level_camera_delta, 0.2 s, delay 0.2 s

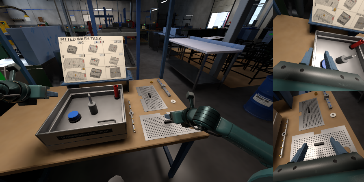R 197 398 365, -12 70 70, 98 -2 18, 76. L -398 273 371, -7 65 76, 100 1 8, 40. Base. Head -10 34. Camera 494, 0 56 83, 100 0 0

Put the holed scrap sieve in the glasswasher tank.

R504541495499502501500 L499500500500500500500
